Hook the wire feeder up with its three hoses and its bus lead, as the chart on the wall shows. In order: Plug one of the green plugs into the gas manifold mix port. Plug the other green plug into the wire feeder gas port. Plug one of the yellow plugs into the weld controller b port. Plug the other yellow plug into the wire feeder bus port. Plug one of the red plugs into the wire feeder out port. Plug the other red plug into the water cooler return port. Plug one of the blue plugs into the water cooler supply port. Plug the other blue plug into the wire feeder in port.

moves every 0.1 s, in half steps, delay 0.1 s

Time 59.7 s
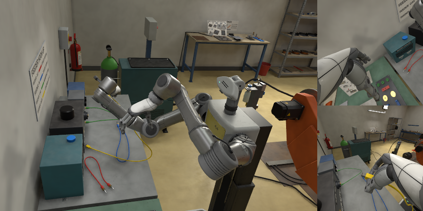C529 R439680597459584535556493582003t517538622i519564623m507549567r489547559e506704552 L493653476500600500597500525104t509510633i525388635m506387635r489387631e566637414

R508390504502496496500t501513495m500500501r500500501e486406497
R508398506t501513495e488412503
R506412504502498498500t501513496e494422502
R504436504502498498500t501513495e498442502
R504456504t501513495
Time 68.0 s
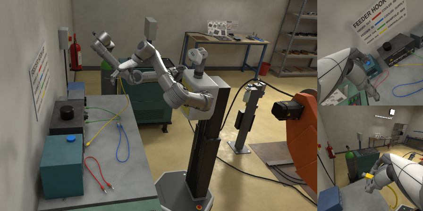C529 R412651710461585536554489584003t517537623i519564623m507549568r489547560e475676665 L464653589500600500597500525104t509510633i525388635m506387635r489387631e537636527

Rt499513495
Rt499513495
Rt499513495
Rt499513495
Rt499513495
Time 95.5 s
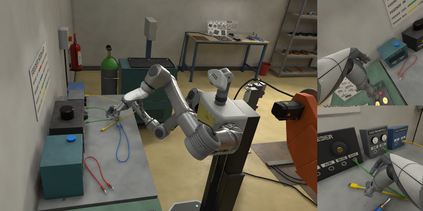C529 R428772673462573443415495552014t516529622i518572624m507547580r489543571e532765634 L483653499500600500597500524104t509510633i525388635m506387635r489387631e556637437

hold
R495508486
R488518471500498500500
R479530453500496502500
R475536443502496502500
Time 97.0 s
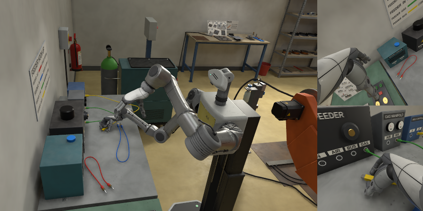C529 R420788655463573442413494549014t516530622i518572624m507547580r489543571e533766625 L484653499500600500597500524104t509510633i525388635m506387635r489387631e556637437

hold
Ri501495500
Rt500504501i500495500
Ri500495500
Rt500504501i500495500
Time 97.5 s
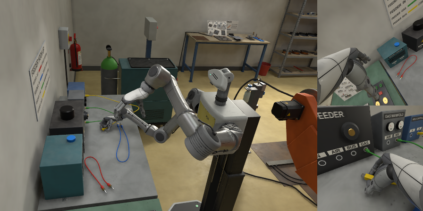C529 R420788655463573443413494549006t517534622i519565624m507547580r489543571e533766625 L484653499500600500597500524104t509510633i525388635m506387635r489387631e556637437

Rt500505499i501495498
Rt502515495i503485492m500500497r500500497
Rt503524490i505477486
R502498500t503526489i505476485m500500496r500500497
R502480500t503525489m500500497r500500497
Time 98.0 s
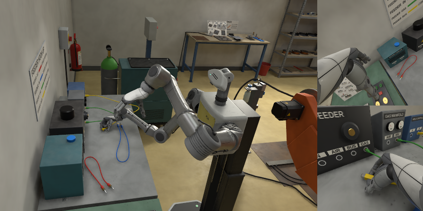C529 R420788655463573443413494549002t517536622i519562623m507547578r489543569e533766625 L483653499500600500597500524104t509510633i525388635m506387635r489387631e556637437

R502458500t502523491i504479488m500500497r500500497
R502442500t501517494i503483492m500500497r500500497
R502444500t501511496i502489495m500500497r500501497
R502462500t501514495i500486493m500500497r500501497
Rt501511496i499489494m500500497r500501497
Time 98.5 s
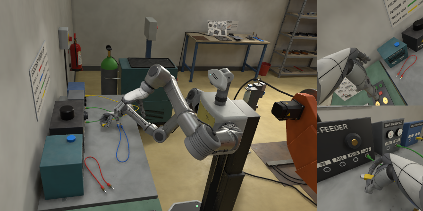C529 R420778655463573443413494549002t517536622i521563624m507547573r489544564e531765625 L483653499500600500597500524104t509510633i525388635m506387635r489387631e556637437

Rt501512496m500500497r500501497
Rt501512496m500500497
Rt501512496i501488494m500501498r500501498
Rt501512496r500501499
Rt501512496m500501499
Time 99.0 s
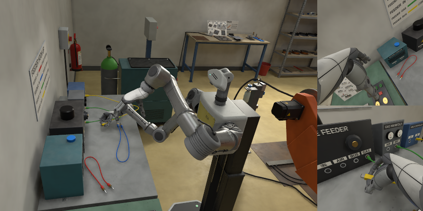C529 R420778655463573442413494549003t517536622i519563624m507548568r489546560e530765625 L483653499500600500597500524104t509510633i525388635m506387635r489387631e556637437

Rt500512496r500501500
R502498498t500512496
Rt500512496
Rt500512496
Rt500512496
Rt499512496
Rt499512496
Rt499512496
R502492500t499512496
R502480500502504498500t499512496e487492489
R498462498502508498500t499512496
R494442492504512498500t499514495i503487493
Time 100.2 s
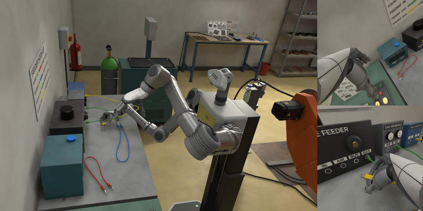C529 R420775655462573444414494550003t517536622i519562624m507548568r489547560e529764623 L483653499500600500597500524104t509510633i525388635m506387635r489387631e556636437

R491428490504518498500t498512496i502488494
R487418489506524496500t498513495i502487493
R485424489506530494500t498516494i502485492
R485438487508532492500t499519493i504482490
R489460487508534492500t499521492i504480489
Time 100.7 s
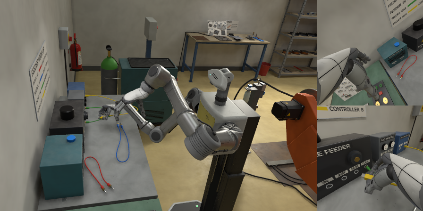C529 R416758654455577455425495566003t517536622i519562624m507548568r489547560e522758614 L483653499500600500597500524104t509510633i525388635m506387635r489387631e556636437

R491478488508536492500t499523490i504478487
R491492488508536492500t500525489i505476485
R489500489508536492500t499525489i504477485
R483514487505538490500t499525489
R475528485505538490500t499525489
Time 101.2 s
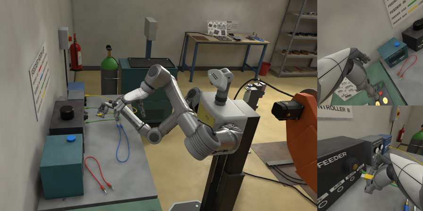C529 R413755652450582472446496584003t517536622i520562623m507548568r489547560e519754604 L483653499500600500597500524104t509510633i525388635m506387635r489387631e556636437

R469548482505534490500t499525489
R465564482504530492500t499525489
R461572484504526494500t499525489
R463570488502520496500t499525489
R467560490502512498500t499525489
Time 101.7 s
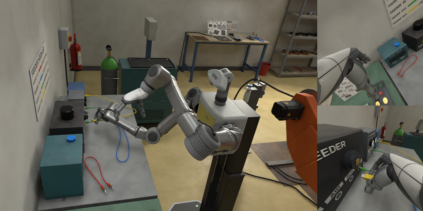C529 R404770648452587490473496596003t517536622i520561623m507548568r489547560e515749600 L483653499500600500597500524104t509510633i525388635m506387635r489387631e556636437

R471542492500506500500t499525489
R480526493500502500500t499525489
R488512497t499525489
R496504498t498523490i503479488
R500500500t497518493i502484492m500501499r500500499
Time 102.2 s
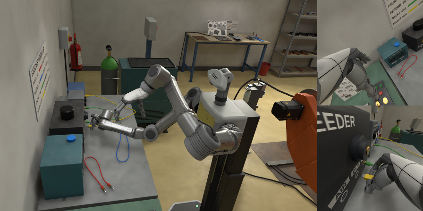C529 R398778647452588492477496597003t517536622i520561623m507548568r489547560e512747602 L483653499500600500597500524104t509510633i525388635m506387635r489387631e556636437

Rt496512496i501489495
Rt496512496i500490495
R502498500t496512496
Rt496513495i502489494m500499501r500500501
Rt496513496i502488494
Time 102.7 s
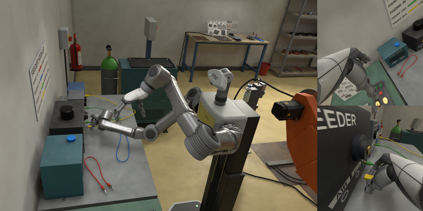C529 R398779647452587492477496597004t517536622i519562624m507549567r489547559e512747602 L483653499500600500597500524104t509510633i525388635m506387635r489387631e556636437

Rt496512496
Rt496512495
Rt496512495
Rt496513495
Rt496513496
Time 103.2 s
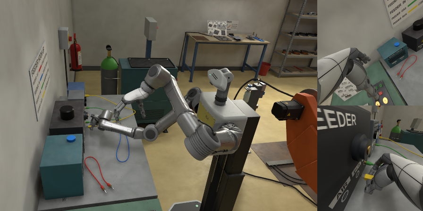C529 R397778647452587492477496597004t517536622i519562624m507548568r489547560e512747602 L483653499500600500597500524104t509510633i525388635m506387635r489387631e556636437

R502498500500504498500t496513496
R500498500498512496500t496513496
R498496500496518494500t496513496
R498496498494520492500t496513496
R498496500494516492500t496513496
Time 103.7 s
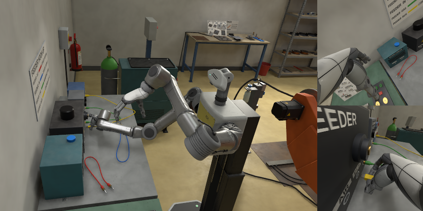C529 R397779647454589494485499599004t517536622i519562624m507548568r489547560e510745602 L483653499500600500597500524104t509510633i525388635m506387635r489387631e556636437

R500496500t496514495i502487493
Rt496513495
Rt496513495i502488494
Rt496513496
Rt496513496
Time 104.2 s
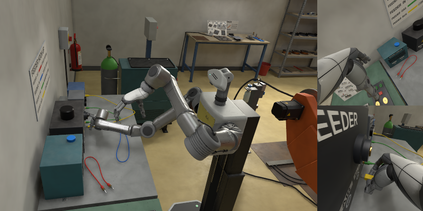C529 R397779647456590495490501600003t517536622i519562624m507548568r489547560e507741603 L483653499500600500597500524104t509510633i525388635m506387635r489387631e556636437

Rt496513496
Rt496513496
Rt496513496
Rt496513495
Rt496513495
R502496500504494502500t496513495
R500496500508486504500t496513496
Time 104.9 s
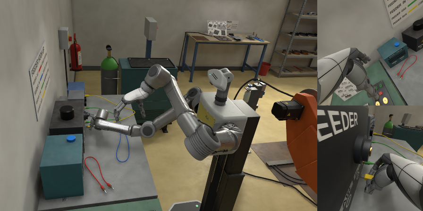C529 R397779647456590495490501599003t517536622i519562624m507548568r489547560e507742603 L483653499500600500597500524104t509510633i525388635m506387635r489387631e556636437

R498496500508486502500t496513496
R494496500t496513496
R492496498t496513496
R492498498t496513496
R494498498t496513496
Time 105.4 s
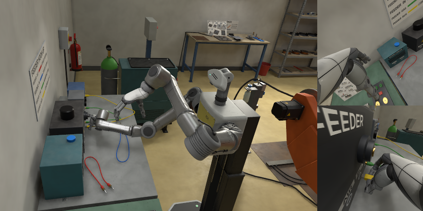C529 R395778646456590495483497598003t517536622i519562624m507548568r489547560e507742604 L483653499500600500597500524104t509510633i525388635m506387635r489387631e556636437

R494496498t496513495
R494498498t496513495
R494498498t496514495
R494496498t496516494i502485492
Rt496519493i503483490
